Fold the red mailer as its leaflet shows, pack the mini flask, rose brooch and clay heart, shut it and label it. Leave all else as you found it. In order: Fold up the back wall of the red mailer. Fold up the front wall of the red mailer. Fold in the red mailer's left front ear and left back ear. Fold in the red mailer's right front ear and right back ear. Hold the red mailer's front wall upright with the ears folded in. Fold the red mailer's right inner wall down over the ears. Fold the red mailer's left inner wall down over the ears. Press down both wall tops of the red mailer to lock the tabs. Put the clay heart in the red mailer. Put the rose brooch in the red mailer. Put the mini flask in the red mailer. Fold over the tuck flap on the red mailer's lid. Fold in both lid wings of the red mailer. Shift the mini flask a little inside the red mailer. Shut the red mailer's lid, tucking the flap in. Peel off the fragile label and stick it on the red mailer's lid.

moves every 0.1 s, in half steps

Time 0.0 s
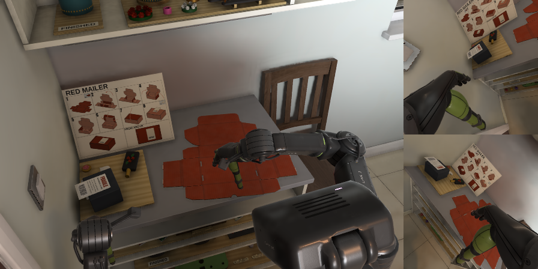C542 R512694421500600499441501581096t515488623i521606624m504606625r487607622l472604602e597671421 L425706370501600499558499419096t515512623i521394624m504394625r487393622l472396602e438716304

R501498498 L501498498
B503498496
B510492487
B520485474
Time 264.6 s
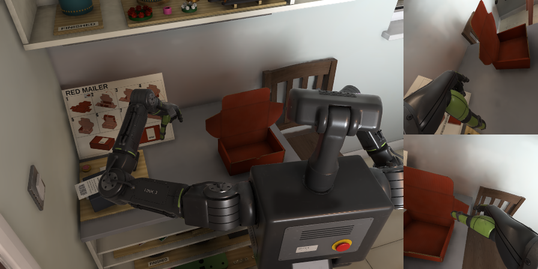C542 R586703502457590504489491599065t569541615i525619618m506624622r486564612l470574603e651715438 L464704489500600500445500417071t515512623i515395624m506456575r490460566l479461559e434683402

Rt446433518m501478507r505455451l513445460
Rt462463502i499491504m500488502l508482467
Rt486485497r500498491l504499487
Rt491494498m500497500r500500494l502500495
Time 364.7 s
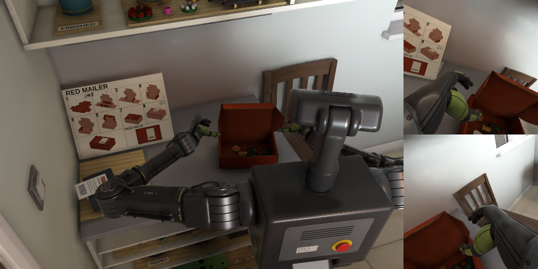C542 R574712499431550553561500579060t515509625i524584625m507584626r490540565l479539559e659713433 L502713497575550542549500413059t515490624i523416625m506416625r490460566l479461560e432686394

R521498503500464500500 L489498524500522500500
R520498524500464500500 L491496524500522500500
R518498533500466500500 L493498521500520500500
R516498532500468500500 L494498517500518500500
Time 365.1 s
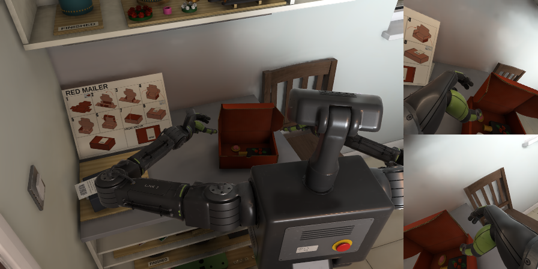C542 R578713503420550533538500593060t515509625i524584625m507584626r490540566l479539559e672704428 L500713502581550530535499406059t515490624i523416625m506416625r490460566l479461560e432680398

R513498528500472500500 L493498515500514500500
R513496524501476498500 L491496516500512500500
R511496523500478500500 L493498515499512502500e507494519
R510498522500480500500 L496498514501512503500e507510514
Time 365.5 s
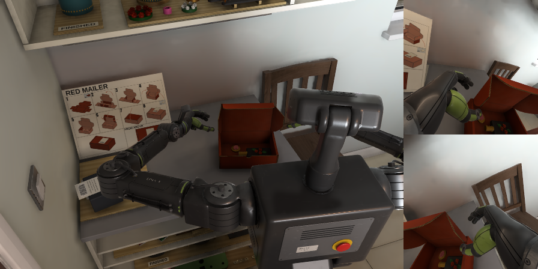C542 R580712508415550519522500598060t515509625i524584625m507584626r490540566l479539559e676696428 L499713505583550523527499404059t515490624i523416625m506416625r490460566l479461560e433675402

R510498520500480500500 L494498513502512501500
R509498519500478500500e504450520 L495498511500512500500
R510496522500478500500e501446522 L497498512500514500500
R511496518500484500500e497468516 L495498515500514500500
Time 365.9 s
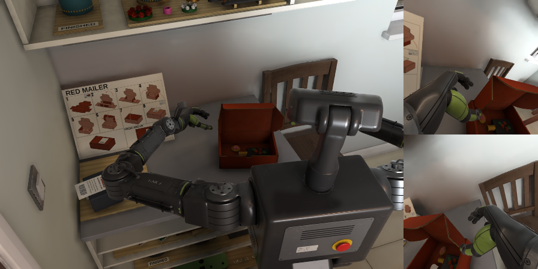C542 R582712513413550504505500600060t515509625i524584625m507584626r490540566l479539559e677686432 L498713508585550514516499401059t515490624i523416625m506416625r490460566l479461560e435681405

R507498510500492500500e496490509 L493498521500518500500
Re498498504 L490498522500520500500
L490498522500520500500
L493498519500518500500
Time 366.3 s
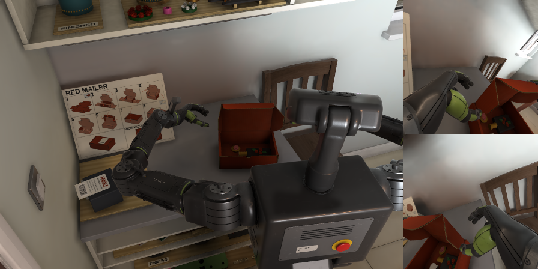C542 R582712514413550502502500600060t515509625i524584625m507584626r490540566l479539559e676685433 L496713513587550501501499400059t515490624i523416625m506416625r490460566l479461560e440686412

R500498496 L498498510
L499498502502502501500
L499496497
hold
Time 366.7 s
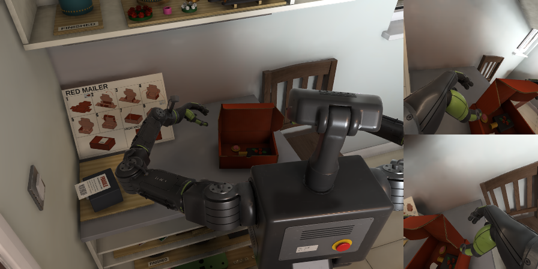C542 R582712514413550502502500600060t515509625i524584625m507584626r490540566l479539559e677685433 L496713514587550498498500400059t515490624i523416625m506416625r490460566l479461560e442687415

hold
R488500508 L517500506
R473500516500498500500 L534500511
R466500522 L544500514
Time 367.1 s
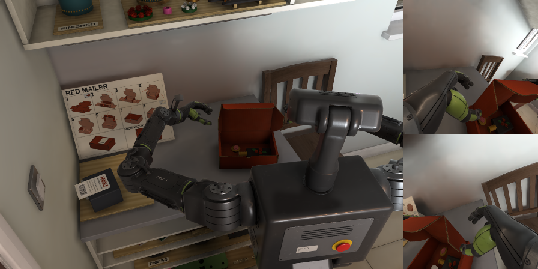C542 R579713516413550501501500600060t515509625i524584625m507584626r490540566l479539559e674686435 L500713516586550499498500400059t515490624i523416625m506416625r490460566l479461560e443687417

R467500520 L545500512
R470498504500500500500 L539500502
R477496487 L530498492
R482496483 L523496489
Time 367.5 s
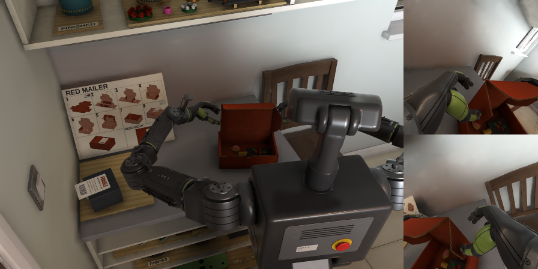C542 R573713517413550501501500600060t515509625i524584625m507584626r490540566l479539559e670687439 L507713516586550498498500400059t515490624i523416625m506416625r490460566l479461560e445687419

R482496487 L520496494t500501500
R480498491 L519498498
R479498493 L520498500
R480498495t501500500 L519498502e507494510
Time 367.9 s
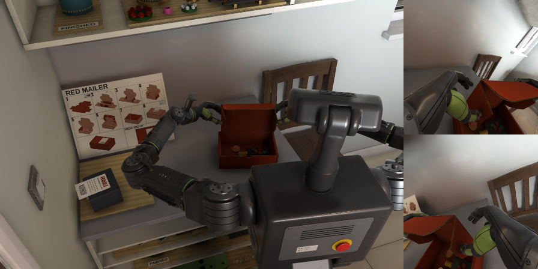C542 R568713515413550501501500600059t514510625i524584625m507584626r490540566l479539559e668689440 L512713516586550499499500400060t515491624i523416625m506416625r490460566l479461560e445687420

R482498496 L517498501e507494510
R484498497 L514498502e507498510
R486498498 L514498502
R487498499 L512498503
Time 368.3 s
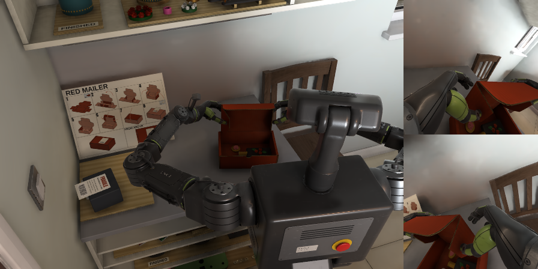C542 R565713515413550501501500600059t515510625i524584625m507584626r490540566l479539559e666691441 L515713517586550498498500400060t515491624i523416625m506416625r490460566l479461560e447686422

R491498500t501499500 L510496502
R494498499
Rt501499499 L503498499
Lt501499500
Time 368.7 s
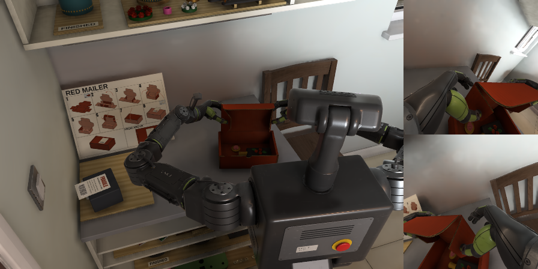C542 R564713516413550501501500600060t515509624i524584625m507584626r490540566l479539559e665691442 L516713518586550499498500400060t515491624i523416625m506416625r490460566l479461560e447686422

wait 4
Rt501500501 L503496497
hold
Rt501501501
Lt502499500
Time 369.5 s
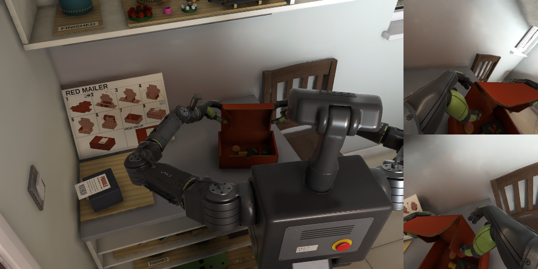C542 R564713516413550501501500600060t515509624i524584625m507584626r490540566l479539559e665691442 L516713517586550498498500400060t515491624i523416625m506416625r490460566l479461560e447686422

hold
R498498499t500505500i500494501m499495500 L501498498t501500500i500506500m500505500
R492498498 L502498496
R488500497m500495500
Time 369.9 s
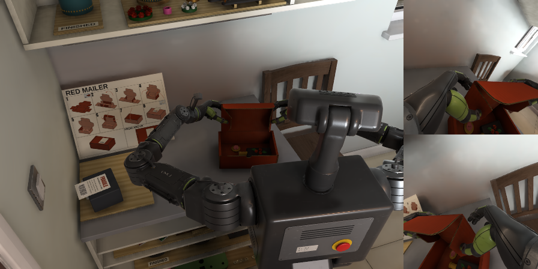C542 R563713516413550501501500600054t515511625i524580626m506580626r490540566l479539559e665692442 L516713517586550499498500400055t515490624i523420625m506420625r490460566l479461560e447686422

R488500497t500504500i500495500m500494500 L504500495i500505500m500505500
R489498499t500504500i500494500m500494500 L506500496
R489498499t500504500i500494500m500494500 L507498499i500504500m500505500
R491498500t500504500i500494500m500494500 L509498500i500504500m500504500
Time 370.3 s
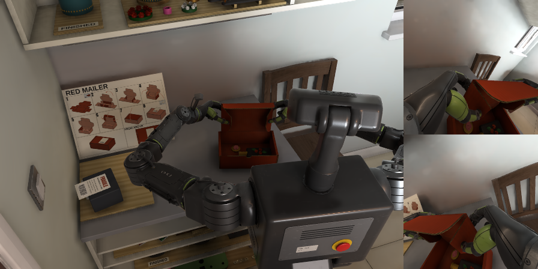C542 R560713516413550501501500600043t515515625i524574626m506574626r490540566l479539559e663693443 L517713517586550499498500400051t515491624i523425625m506425625r490460566l479461560e447686422

R492500498t500499500i500493500m500494500 L509498500i500504500m500504500
R492500498i500494500m500494500 L508498497i500504500m500504500
R491500500i500493500m500494500 L508500497i500503500m500504500
R491498500i500493500m500494500 L508500497i500503500m500504500
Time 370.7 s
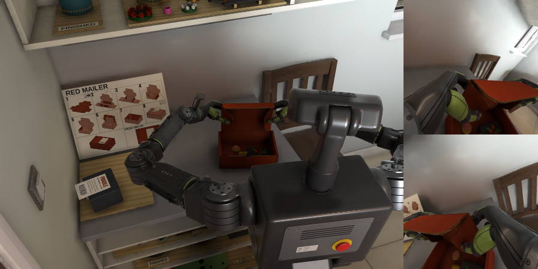C542 R559713516413550501501500600037t514514624i524566626m506566626r490540566l479539559e661693444 L519713517586550499498500400046t515491624i523430625m506430625r490460566l479461560e448686423

R489498499i500493500m500494500 L510500498i500503500m500504500
R490498498i500498500m500494500 L509498500t500499500i500503500m500504500
R490498498i500500499m500494499e492496507 L509498500i500503500m500504500
R492498498t502510499i499494498m500497498 Li500503500m500504500
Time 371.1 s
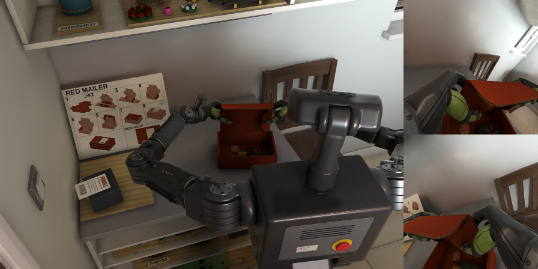C542 R557713516413550501501500600033t514513625i524562626m506560626r490540566l479539559e660693445 L520714517586550498498500400042t515491624i523433625m506435625r490460566l479461560e448686423

Rt503525495i498487496m500492495r500500497l500500498 L503498497i500503500m500504500
Rt504537490i497482494m499487493 Li500498500m500504500
Rt503534489i497483493m499485492r500500497l501500497 Lm500504500
Rt502524492i497483493m499485494r500500497 L501496498m500504500
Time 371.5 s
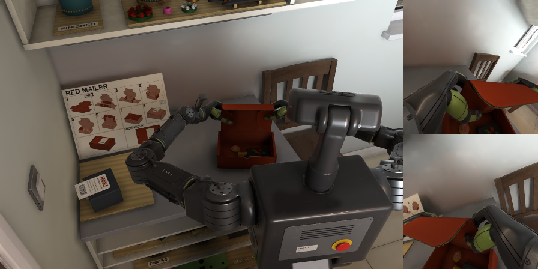C542 R556713516413550501501500600003t516534621i522552623m506552621r490540564l478539558e660693446 L521714517586550498498500400040t514491624i523434625m506439625r490460566l479461560e448686424

Rt500513496i498486495m499490497r500500497l501501498 Lm500504500
Rt500510497i498488496m500492498r500500497l501501498 Li500499500m500505500
Rt500512496i498490496r500500497l500500498 Lt501494500m500500499
Rt500518494i497489496m501491497l500500498 Lt502483499i500504499m500504498r500499498l500500499
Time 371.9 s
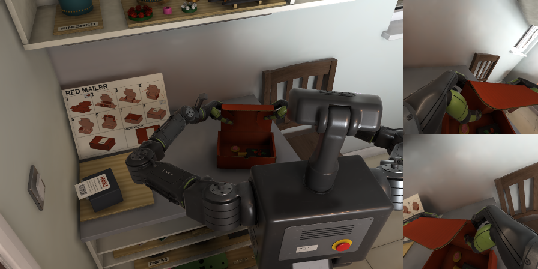C542 R556713516413550501501500600002t515532622i522549624m505549622r490540560l479540555e660693446 L521714517586550499498500400039t514491624i523432625m506443625r490460566l479461560e448686424

Ri497487496r500501497l500500498 Lt502473497i499509498m499507496r500500497l500500497
Lt502471494i499512497m499512494l501500497
Rt500520494i498486494m498491496l500501498 Lt501480495m499512493r500500497
Rt500524491i500484492m498491495r499501499 Lt501486496i499510498m499517493r500500497l501499497
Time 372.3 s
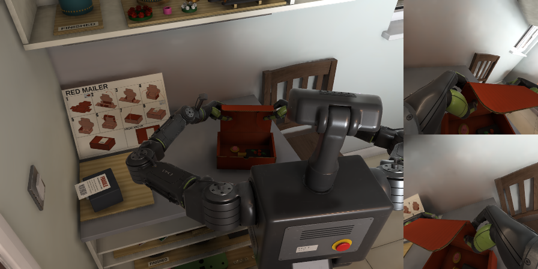C542 R556713516413550501501500600002t515530623i518547624m507547623r491541557l479540552e660693446 L521714517586550499498500400007t516467621i522443622m506448623r490460563l479461557e448686424

Rt501529489i500483492m498490495r499501499 Lt500493499i500506499m499514495
Rt501531487i497483491m498488493l500501499 Lt500490497i499505499m499515494r500500497
Ri496485492m500488493r500501499 Lt500484495i499504499m498515492r500500497l500500498
Rt499524492i496489495m499491495 Lt500486495m498511494r500500498
